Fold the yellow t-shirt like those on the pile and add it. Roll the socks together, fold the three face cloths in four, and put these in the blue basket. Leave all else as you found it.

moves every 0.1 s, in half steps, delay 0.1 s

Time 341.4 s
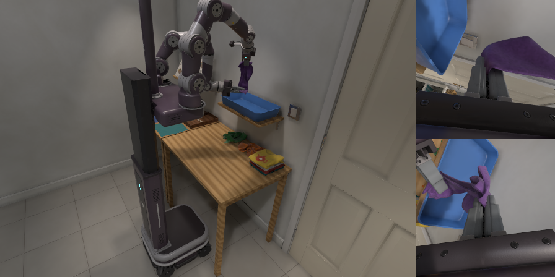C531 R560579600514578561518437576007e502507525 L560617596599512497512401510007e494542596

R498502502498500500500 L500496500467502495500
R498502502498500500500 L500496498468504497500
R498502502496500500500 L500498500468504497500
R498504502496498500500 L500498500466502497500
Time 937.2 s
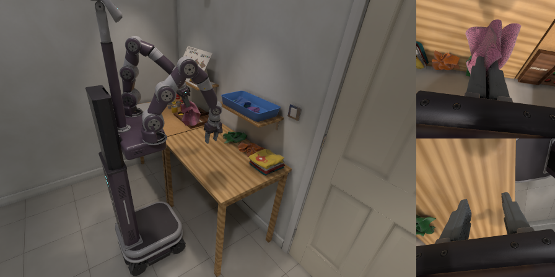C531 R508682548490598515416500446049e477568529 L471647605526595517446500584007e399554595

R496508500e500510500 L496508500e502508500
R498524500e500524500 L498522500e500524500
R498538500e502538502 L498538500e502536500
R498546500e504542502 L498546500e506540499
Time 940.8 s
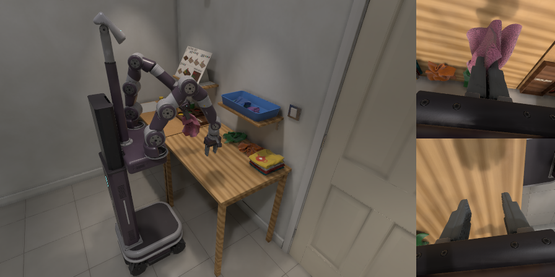C531 R508705548490598515416500446049e477590529 L471670605526595517446500584007e399577595

hold
hold
hold
hold
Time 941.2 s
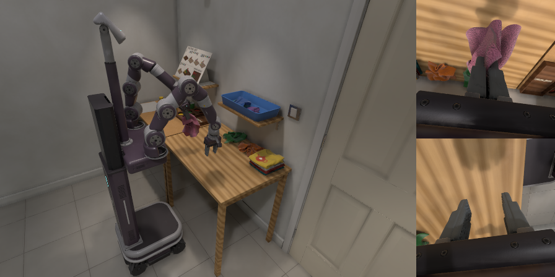C531 R508705548490598515416500446049e477590529 L471670605526595517446500584007e399577595

hold
hold
hold
hold
hold
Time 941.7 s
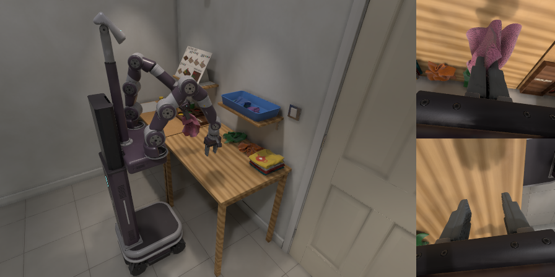C531 R508705548490598515416500446049e477590529 L471670605526595517446500584007e399577595

hold
hold
hold
hold
R498504502502500502500 L500504500500498502500
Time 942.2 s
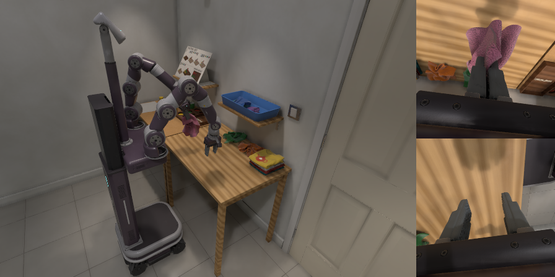C531 R508705548490598515416500446049e477590529 L471670605526595517446500584007e399577595

R500510504506500503500 L504512502498498504500
R503518508513500507500 L508522501495500507500
R503526510517500510500 L512530501493500507500
R505528512517500510500 L514534503495498509500
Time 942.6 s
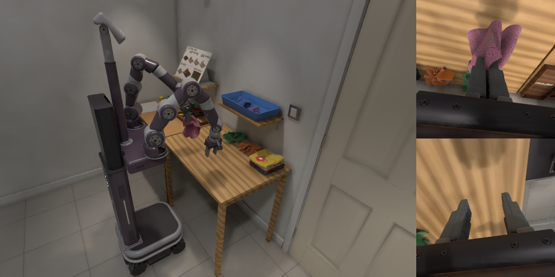C531 R509708550486597521416500446049e480593528 L472674605522597514446500584007e403578596

R505528512517500510500 L513534505495498509500
R503528512519502510500 L512534503493500509500
R503526510519502510500 L512532501493500509500
R503520508515500509500 L508524501495498507500
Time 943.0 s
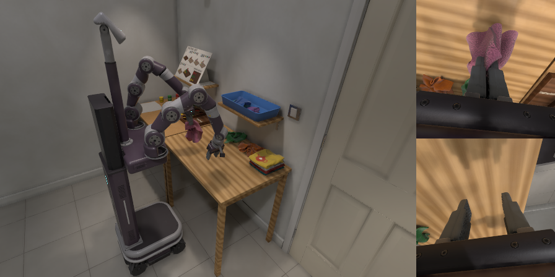C531 R510715552478591534415500447049e489600527 L476682605515598509446500584007e413581597

R501512506509500505500 L504514502496498504500
R498504502 L498506502
hold
L496498500
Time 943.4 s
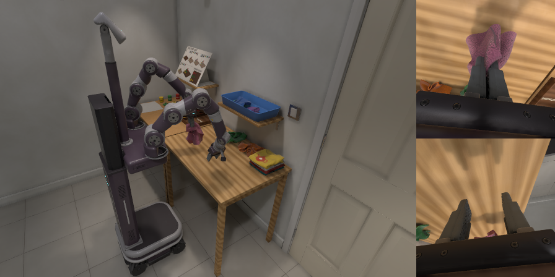C531 R511718553475588539416500446049e493605525 L477685606512599507446500584007e418584598

hold
hold
hold
R498498502
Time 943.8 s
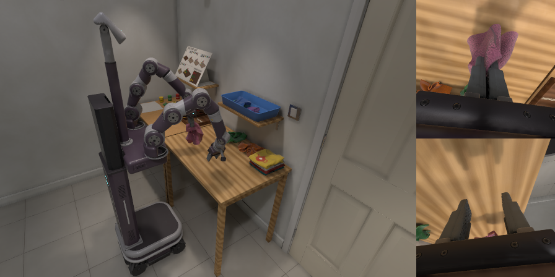C531 R511718553475589539415500447049e493605525 L477685606512599507446500584007e418584598

hold
hold
hold
hold
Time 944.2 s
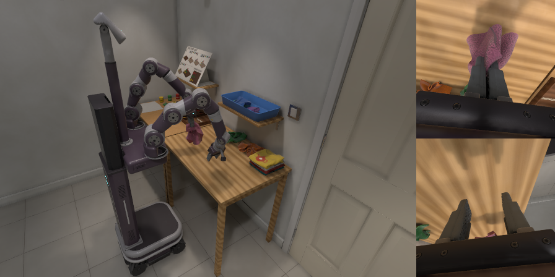C531 R511718553475589539415500447049e493605525 L477685606512599507446500584007e418584598

hold
hold
hold
hold
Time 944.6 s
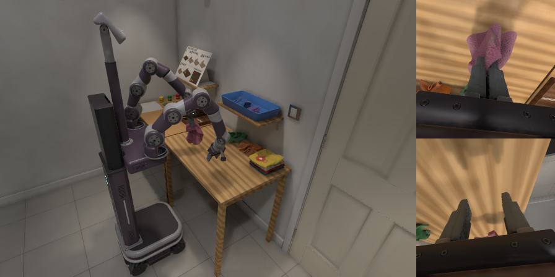C531 R511718553475589539415500447049e493605525 L477685606512599507446500584007e418584598

hold
hold
hold
hold
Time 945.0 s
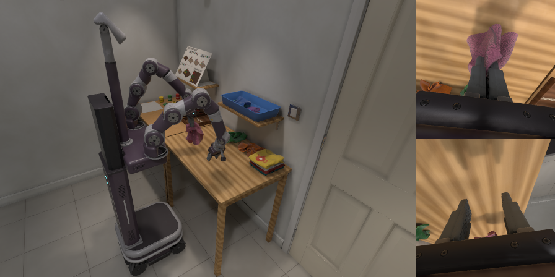C531 R511718553475589539415500447049e493605525 L477685606512599507446500584007e418584598

hold
hold
hold
hold
hold
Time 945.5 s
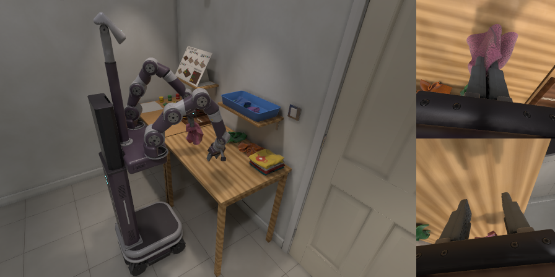C531 R511718553475589539415500447049e493605525 L477685606512599507446500584007e418584598

hold
L511502505500500502500
L527506509498500504500
L546516514496498504500
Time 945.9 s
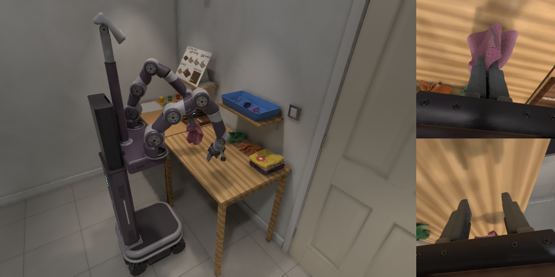C531 R511718553475589539415500447049e493605525 L479686606510599507446499584007e419584598

L554528515495498507500
L544538514495500509500
R498496500 L525544510495500507500
L513552507496500504500
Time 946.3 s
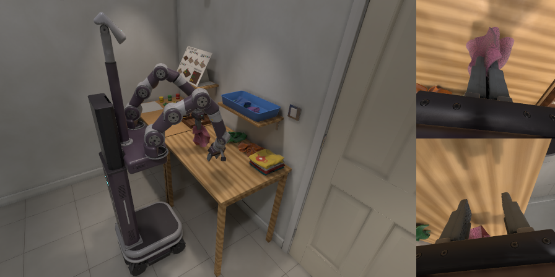C531 R511718553475589539415500447049e493605525 L489693609504600503446499584007e431592601

L504562504496498502500
L500570502496498502500
L498572502498500502500
L498570500498500502500
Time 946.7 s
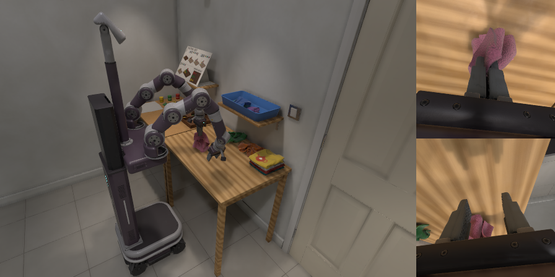C531 R511717553475589539415500447049e493605525 L491707610500600501446500584007e440601603

L496568500
L496566500
L496564500
L496550500
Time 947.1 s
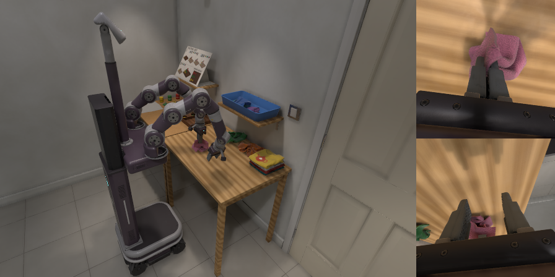C531 R511718553475589539415500447049e493605525 L491722610499600500447500585007e447610604

L496532500500500498521
L498514500
L498504500500500500527
L498498500
